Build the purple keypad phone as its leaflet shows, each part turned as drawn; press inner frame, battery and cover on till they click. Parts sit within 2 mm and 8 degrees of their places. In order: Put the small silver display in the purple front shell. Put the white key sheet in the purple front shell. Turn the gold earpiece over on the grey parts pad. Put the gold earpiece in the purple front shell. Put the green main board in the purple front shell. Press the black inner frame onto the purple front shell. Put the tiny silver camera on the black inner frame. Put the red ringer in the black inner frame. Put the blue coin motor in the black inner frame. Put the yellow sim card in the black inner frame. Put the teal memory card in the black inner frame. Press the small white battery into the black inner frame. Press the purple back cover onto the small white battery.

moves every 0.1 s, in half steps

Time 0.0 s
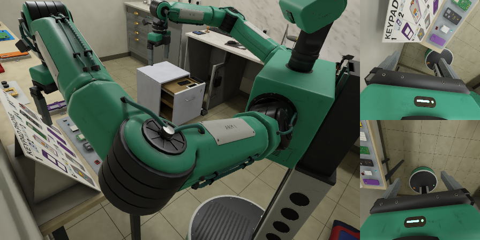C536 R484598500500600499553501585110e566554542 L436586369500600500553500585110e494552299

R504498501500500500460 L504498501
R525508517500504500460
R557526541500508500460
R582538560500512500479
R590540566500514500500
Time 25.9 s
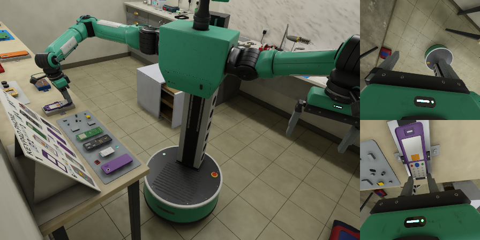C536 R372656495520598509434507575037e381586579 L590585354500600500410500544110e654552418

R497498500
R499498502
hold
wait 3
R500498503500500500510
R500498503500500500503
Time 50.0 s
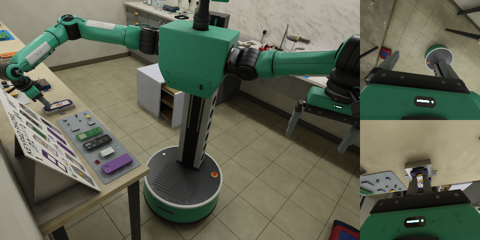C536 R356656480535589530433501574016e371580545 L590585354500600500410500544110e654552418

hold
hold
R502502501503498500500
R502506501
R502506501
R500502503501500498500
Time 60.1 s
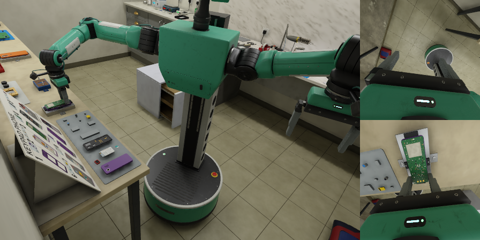C536 R370655492506600501433504574043e383589582 L590585354500600500410500544110e654552418

hold
R503502502
R504502501
R504504501
R503504500
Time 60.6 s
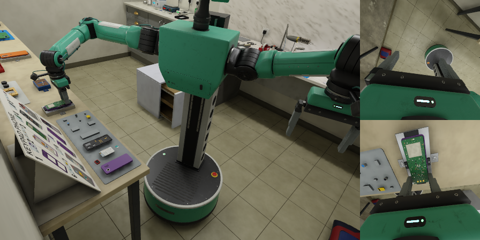C536 R370656492506600501433504574043e382589582 L590585354500600500410500544110e654552418

hold
R499500502
R498500503
R496500502
hold
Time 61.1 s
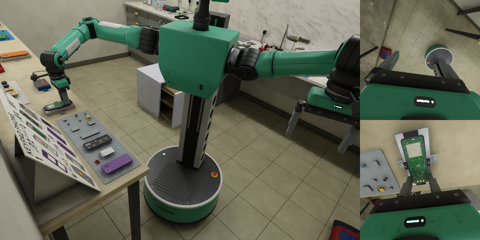C536 R370657492506600501433504574043e382589582 L590585354500600500410500544110e654552418

R499498502
hold
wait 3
R502498501500500500510
R502498501500500500504
hold
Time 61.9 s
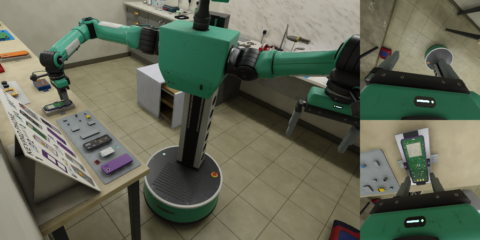C536 R370657492507600501433504574052e382589582 L590585354500600500410500544110e654552418

R500496503
R502492501500500500505
R502484501
R502482501
R500486503
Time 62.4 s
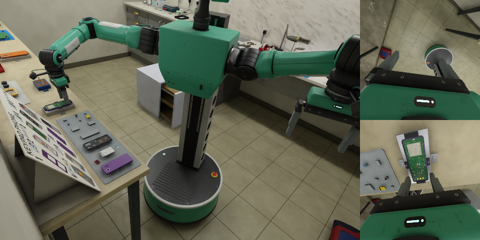C536 R370654492507600501433504574052e382589582 L590585354500600500410500544110e654552418

hold
hold
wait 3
R503498500
hold
hold
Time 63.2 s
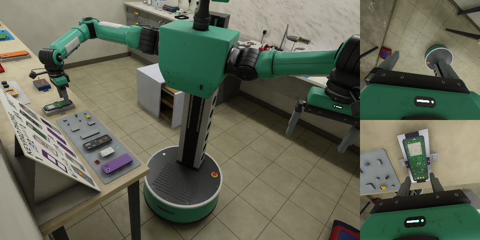C536 R370654492507600501433504574052e382589582 L590585354500600500410500544110e654552418

hold
R502488501
R504478501
R514482488499500502500
R529492472
R545498451500500503500
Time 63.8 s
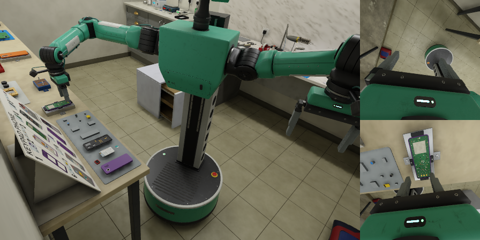C536 R373651489506600500433504574052e381588580 L590585354500600500410500544110e654552418

R557498438
R566498427
R571498423499502502500e472464411
R571498423
R568496424499500502500
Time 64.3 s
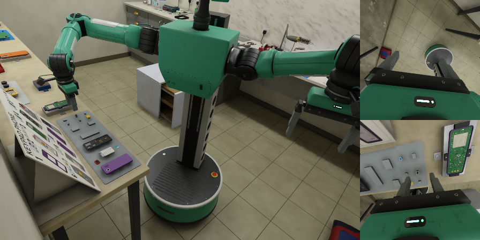C536 R389651470504600501433502574052e374580560 L590585354500600500410500544110e654552418

R571500423
R571498423499500502500e488472393
R571498423e495468391
R571498423497500500500
R569498422
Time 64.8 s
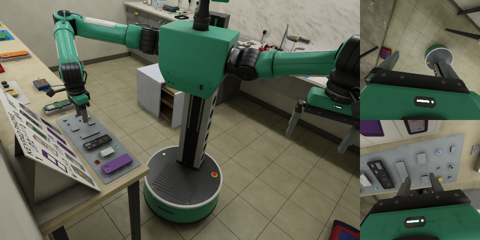C536 R407651449503600501433502574052e372573532 L590586354500600500410500544110e654552418

R568498424499500502500
R569498426
R566502430499500502500e524484400
R552520442
R541536456498500503500
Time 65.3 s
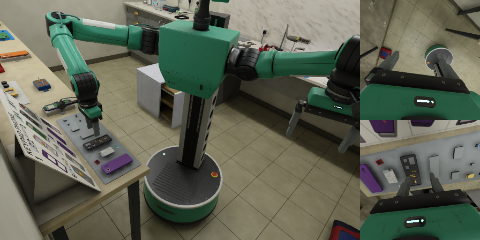C536 R424653430502600501433501574052e377570505 L590585354500600500410500544110e654552418

R524536475
R511522488
R501508498
hold
hold
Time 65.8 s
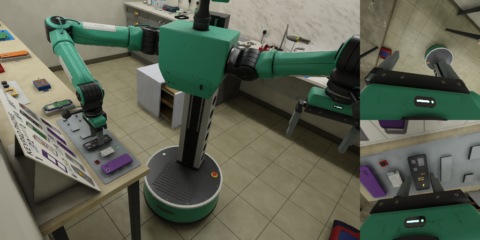C536 R428658426501600500433500574052e379572499 L590585354500600500410500544110e654552418

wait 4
R498498503
hold
hold
hold
R500506503
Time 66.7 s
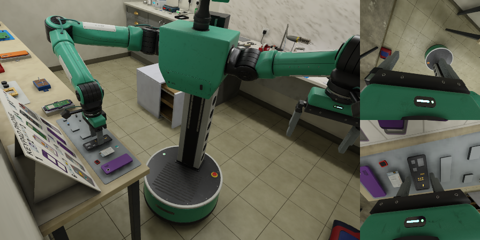C536 R427658426501600500433501574052e379572499 L590586354500600500410500544110e654552418

R500514503498498499500
R500514503
R499510502
hold
R500502503
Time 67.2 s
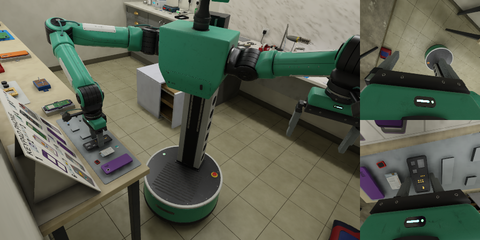C536 R427661426501600499433501574052e378574499 L590586354500600500410500544110e654552418

R500500503500500500493
hold
hold
hold
R500498503500500500488
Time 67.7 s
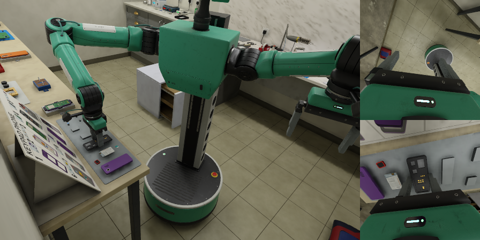C536 R427661426501600499433501574044e378574499 L590586354500600500410500544110e654552418

hold
hold
hold
R499484502
R496470505
R485454516
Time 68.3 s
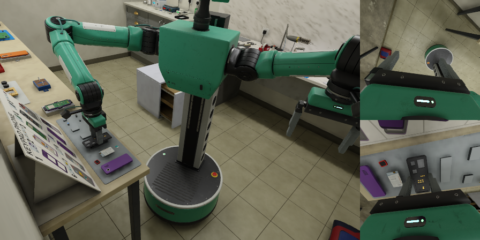C536 R427657426501600499433501574044e378572499 L590586354500600500410500544110e654552418

R470448530
R451460548e480484570
R436482562500500497500e477498586
R427496570e479510594
R424500573e483518595
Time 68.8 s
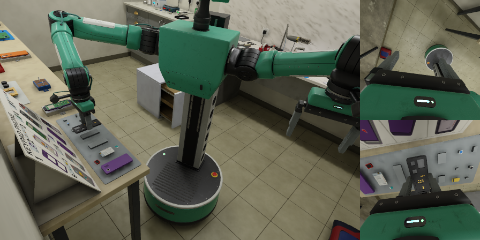C536 R412651440502600499433503574044e373571519 L590585354500600500410500544110e654552418

R424500573e489516594
R423500575
R421498573501500498500
R421498573
R424498573
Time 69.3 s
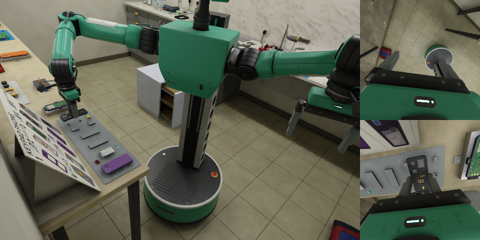C536 R392651459503600499433503574044e372576546 L590585354500600500410500544110e654552418

R424500573500502500500
R424500573
R424498573501500498500
R427498570
R430500565
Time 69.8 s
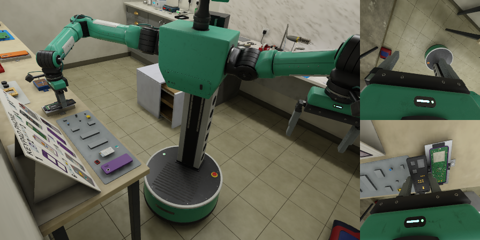C536 R372651478505600499433504574044e376584569 L590585354500600500410500544110e654552418

R442510556
R456518544500500500500
R472520527
R488514513
R496506505
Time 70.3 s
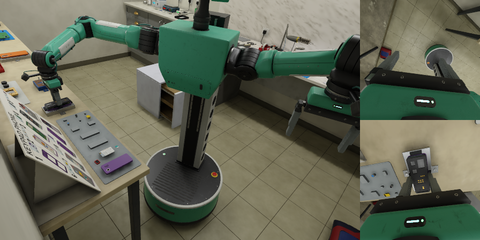C536 R363655486505600499433504574044e380586576 L590585354500600500410500544110e654552418

hold
R502498501
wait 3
R504498501
hold
hold
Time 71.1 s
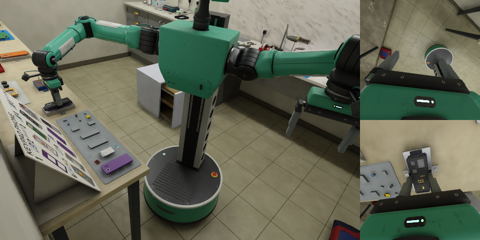C536 R364655486505600499433504574044e380586576 L590585354500600500410500544110e654552418

hold
R500502500
R500504500
R502504501
R502504501
hold
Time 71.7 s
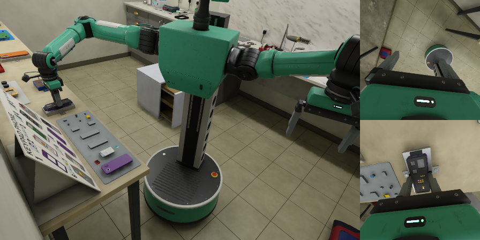C536 R364656486505600499433504574044e379586576 L590585354500600500410500544110e654552418

R499500502
hold
R496500502
hold
hold
R496500502500500503500
